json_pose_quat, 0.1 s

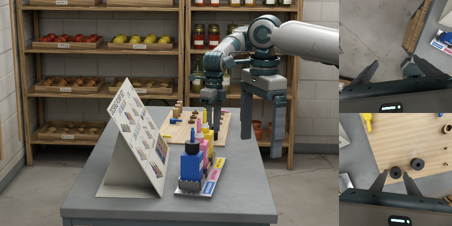R 447 -423 44, 0 0 -100, -79 -61 0, 57. L 675 310 254, 0 0 -100, 0 -100 0, 128. Base. Camera 1323 1401 679, -35 -90 -27, -93 36 0
{"right": {"position": [0.447, -0.423, 0.044], "rotation": [0.001, 0.898, -0.440, 0.001], "gripper": 0.057}, "left": {"position": [0.675, 0.310, 0.254], "rotation": [0.000, -1.000, 0.000, 0.001], "gripper": 0.128}, "base": [0.000, 0.000, 0.000]}

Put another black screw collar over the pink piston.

{"right": {"position": [0.447, -0.423, 0.035], "rotation": [0.000, 0.898, -0.440, 0.001]}, "left": {"position": [0.674, 0.310, 0.254]}}
